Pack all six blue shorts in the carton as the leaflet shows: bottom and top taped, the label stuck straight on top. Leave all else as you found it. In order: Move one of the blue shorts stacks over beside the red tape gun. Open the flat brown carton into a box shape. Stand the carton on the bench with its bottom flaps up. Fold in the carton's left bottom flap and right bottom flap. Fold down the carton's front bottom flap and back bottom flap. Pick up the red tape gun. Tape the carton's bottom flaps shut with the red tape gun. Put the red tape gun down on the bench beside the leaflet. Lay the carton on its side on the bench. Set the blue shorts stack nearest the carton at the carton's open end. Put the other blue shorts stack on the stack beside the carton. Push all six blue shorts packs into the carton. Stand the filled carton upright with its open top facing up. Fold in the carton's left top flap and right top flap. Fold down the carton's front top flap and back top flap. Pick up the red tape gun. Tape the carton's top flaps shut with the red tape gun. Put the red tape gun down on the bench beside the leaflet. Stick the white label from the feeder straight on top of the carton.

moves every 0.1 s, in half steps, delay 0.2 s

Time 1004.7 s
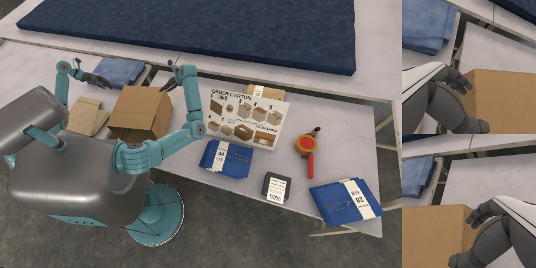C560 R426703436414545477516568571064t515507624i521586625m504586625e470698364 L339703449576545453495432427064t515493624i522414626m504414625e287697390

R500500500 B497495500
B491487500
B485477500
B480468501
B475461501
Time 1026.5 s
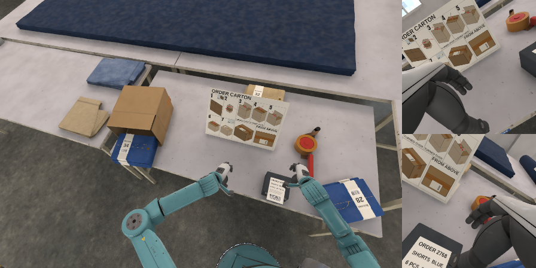C560 R583736317481598509543500590063t515508624i521586625m504586625e619726243 L511736318520598494471500404063t515492625i521414625m504414625e427683262

B484453490
B485457491
B487461492
B488466493
B490471494
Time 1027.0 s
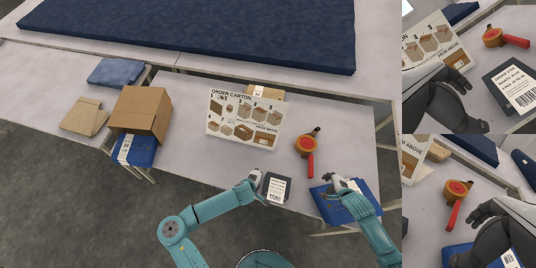C560 R615736306481598510547500588063t515508624i521586625m504586625e649726230 L543736310520598493467500406063t515492625i521414625m504414625e458683256

B492476495
B493481496
B495486497
B497491498
hold
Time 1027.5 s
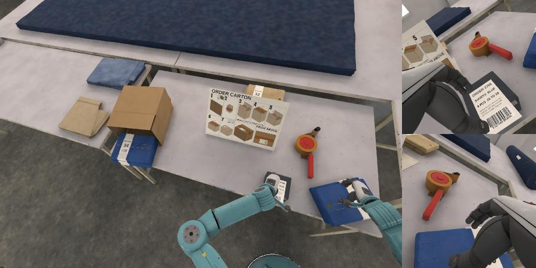C560 R631736299482598510548500587063t515508624i521586625m504586625e665726222 L559736304520598493465500406063t515492625i521414625m504414625e474683252

hold
hold
hold
hold
R509488500500496500500 L509504496500496500500
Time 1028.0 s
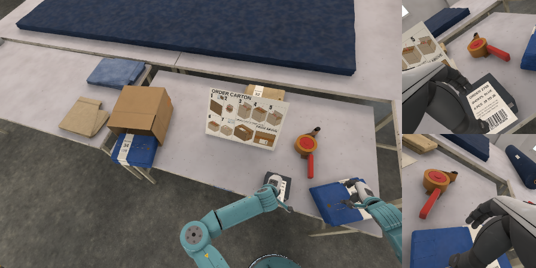C560 R633736299482598510549500587063t515508624i521586625m504586625e667726221 L561736304520598493465500406063t515492625i521414625m504414625e477683252

R524478501500490500500 L523508489500490500500
R556478504500480500500 L556516479500480500500
R585488505500468500500 L583522468500468500500
R606500504500460500500 L603528460500460500500
R614514506500458500500 L612530456500458500500e624556534
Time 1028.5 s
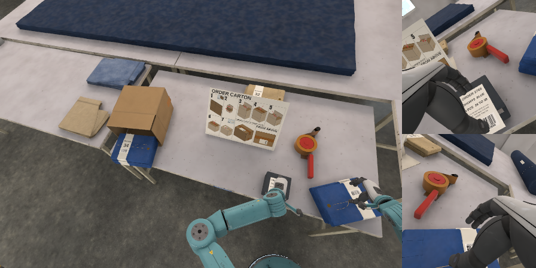C560 R641732299481598508539500592063t515508624i521586625m504586625e673724221 L569739301521598495475500403063t515492625i521414625m504414625e481686254

R615530507500458500500 L613532454500456500500e640552524
R611544507502458501500 L609530457502456501500e646548509
R601554504502460501500 L601528459502460501500e638542494
R586560503500466500500 L586524463500468500500e620530485
R556552504500478500500 L557516475500478500500
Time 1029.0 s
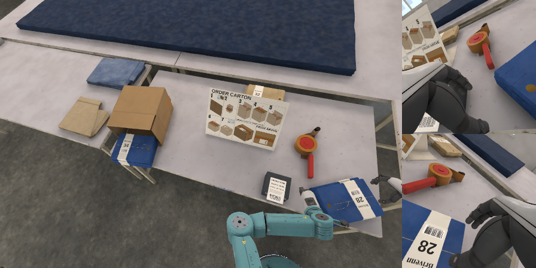C560 R671739301479598500501500600063t515508624i521586625m504586625e693715209 L598747290521598503514500401063t515492625i521414625m504414625e514701261

R529538501500488500500 L529508488500488500500
R509520500 L509504496
L503500499
R500502500
hold
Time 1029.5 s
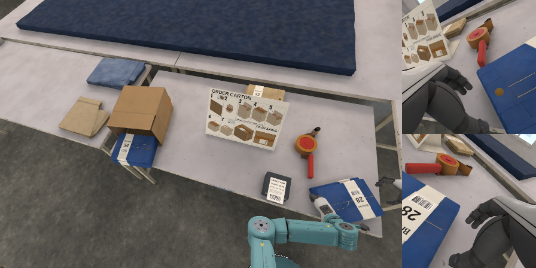C560 R681749301479598497486500599063t515508624i521586625m504586625e697712208 L608749285520598506528500404063t515492625i521414625m504414625e533705258

R498502499 L499502502
R498510499 L499510502
R498522499 L502522501
R496542498 L504540500
R494556499 L506556501
R494560499 L506560501
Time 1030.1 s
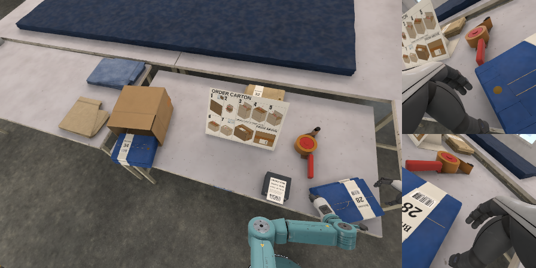C560 R681754301479598497487500599063t515508624i521586625m504586625e695714207 L609754286520598506528500404063t515492625i521414625m504414625e533707256

R494554499 L506556501e510512489
R492544498 L510544503
R490530497 L513530505
R487518498 L519516503
R486508497 L522508505
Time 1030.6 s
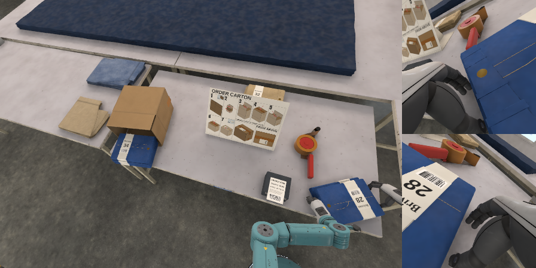C560 R679767300479598497487500599063t515508624i521586625m504586625e692717207 L611767286520598506528500404063t515492625i521414625m504414625e535710253

R482502495 L524502506
R479500496 L523500503
R478500495 L526500502t504500500i502499500
R473500495 L529498504t506500500i502499500
R471496494t506498501 L529494504t508500500
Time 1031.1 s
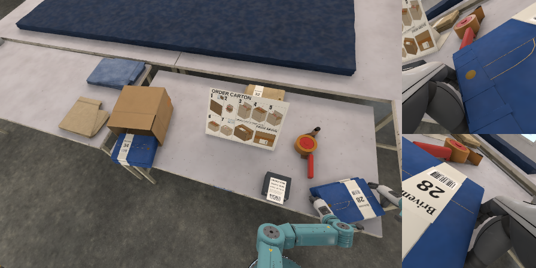C560 R676768300480598498487500599063t511508624i519586625m504586625e690719206 L615768287519598506529500404064t510493624i518414625m504414625e541710252

R469488495t508498501i504500501 L530486502t510500501i505498501
R471476496t510498501i505499501 L529474501t512500501
R471470496t511497501i506499501 L527462500t514501501i506499501
R471474494t512497501i507498501 L526462497t515502501i507500500
R473482495t513497501 L524468497t516502501
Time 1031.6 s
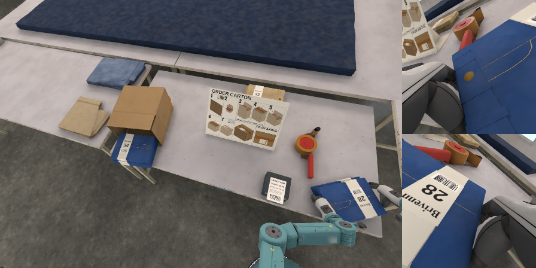C560 R675764299480598497488500599063t509509624i517588625m504586625e691718205 L617765288520598506529500404063t508491624i518413626m504414625e542709252

R475490496t514497500i508497500 Lt517502500
Rt508502500i505499500m500499500 L522484500t517502500i506500500
Rt505507500i503497500m500498500 L522486500t517502500
Rt505510500i502494500m500497500 Li505500500
R475498496t505504500i503495500m500498500 L521486499t516501500i505500500
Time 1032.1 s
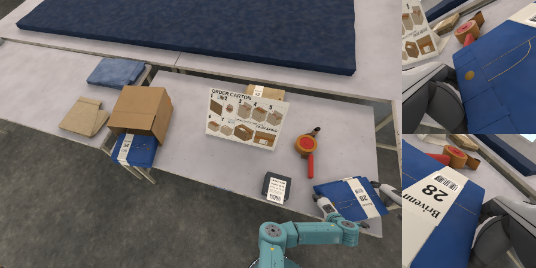C560 R675761299480598497488500599062t510510624i518588625m504586625e692718205 L617763288519598506529500404064t513493624i521414625m504414625e542709253

R477486497t506501500m500500501 L521476499
R478468495t507499501 L519458498e514480512
R479440496t507499501i504496500m500501500 L519428498e512470520
R479416496t507499501 L518406500i503499500e511452530
R479402496t507499501i504497501 L518394500e514436539
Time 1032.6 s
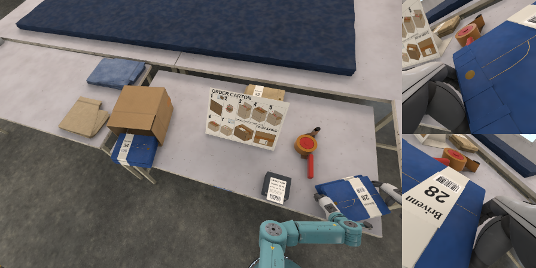C560 R674757299480598497488501599061t508511624i517588625m504585626e693717205 L618758288519598506528500404064t516493624i523414625m504414625e543707254

R479404496m500501500 L516396499t513500500i502498501e516426539
R481428497 L516418499e515440528
R482454495i504497500 L514444498t512500500e513454518
R482476495t507499500 L514470498i502499500
L513484500t503497500i500499500m500501500
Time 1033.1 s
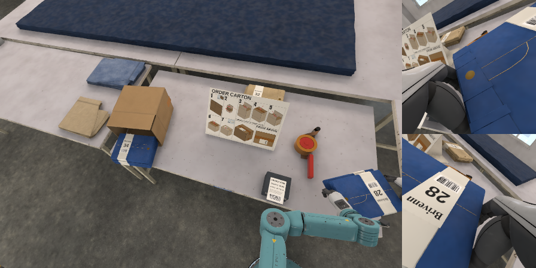C560 R674736299480598497488501599062t508510624i517588625m504586625e698711209 L618737288520598506528500404065t516493625i522414626m504414625e543694263

Lt501493500i499502500m500502500
Rt507498501 Lt501490500i500504500m500503500
Lt503492500
Lt504496500i502504500m500501500 B501503500
Lt505498500m500499500 B502508500
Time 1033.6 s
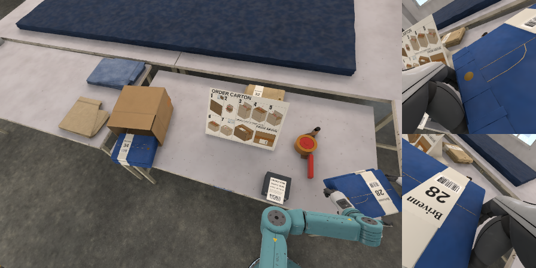C560 R673734299479598497488501599062t510509624i518587625m504586625e698710209 L619735288520598506529500404060t511489624i519413626m504416625e543691264

Lt505500501i502503500 B503514500
Lm500498500 B504520500
Lt505500501i502502500 B505526500
Lt505500500 B506531500
Li503501500 B507535500
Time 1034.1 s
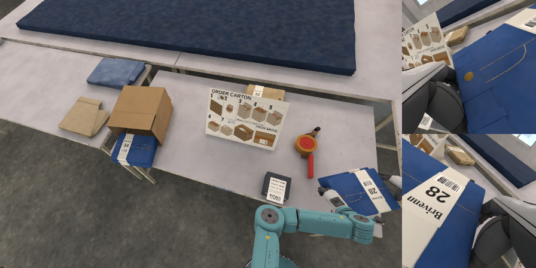C560 R665734301479598497488501599063t510509624i518587625m504586625e689710212 L610735290520598506529500404062t510491624i518414625m504415625e534691266

B508540500
B508545500
B509549500
Lt505501500 B510553500
B511556500
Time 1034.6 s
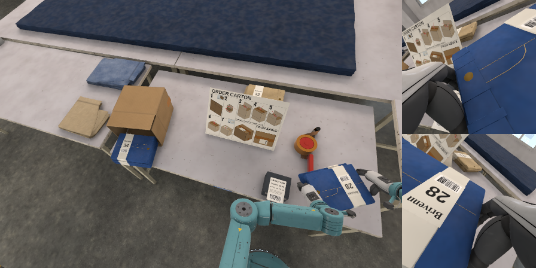C560 R641734307479598497488501599063t510509624i518587625m504586625e666710218 L587735296520598506529500404062t510491624i518414625m504414625e511691272

B512559500
B513563501
B513565501
B513567500
B513568500
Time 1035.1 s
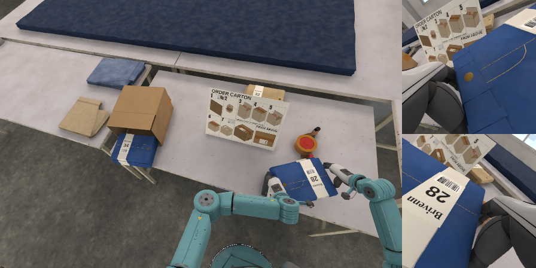C560 R611734316479598497487501599063t510509624i518587625m504586625e640710225 L557735305520598506529500404062t510491624i518414625m504414625e485691279

B514569500
B514570500
B514570500
B514570500
B514569500
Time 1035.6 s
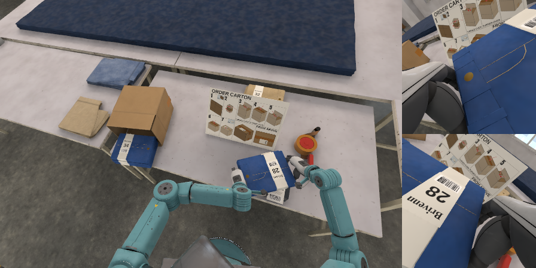C560 R573734326480598497487501599063t510509624i518587625m504586625e602710235 L518735315520598506529500404062t510491624i518414625m504414625e447691289

B513567500
B513566500
B512564500
B512561500
B512558500
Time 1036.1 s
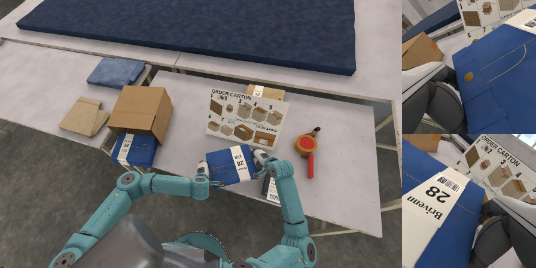C560 R532734337480598497487501599063t510509624i518587625m504586625e557710247 L477735326520598506529500404062t510491624i518414625m504414625e402691301

B511554500
B510551500
B509547500
B508542500
B507537500
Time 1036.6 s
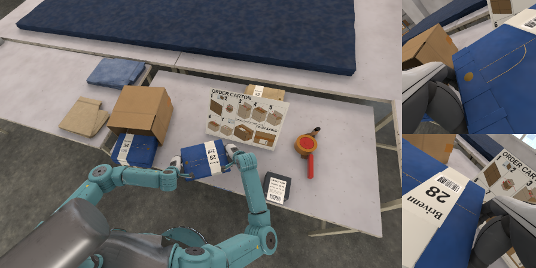C560 R505734344480598497487501599063t510509624i518587625m504586625e532710254 L450735333520598506529500404062t510491624i518414625m504414625e378691308

B506533500
B506528500
B505522500
B503517500
B502511500
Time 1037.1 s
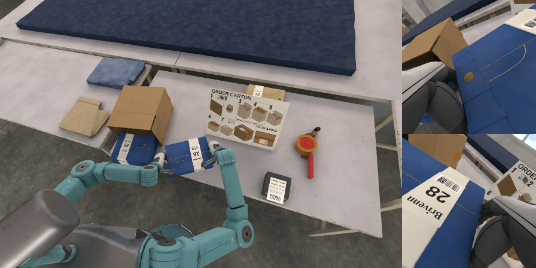C560 R486734349480598497487501599063t510509624i518587625m504586625e512710259 L431735338520598506529500404062t510491624i518414625m504414625e358691313

B501505500
hold
hold
hold
hold
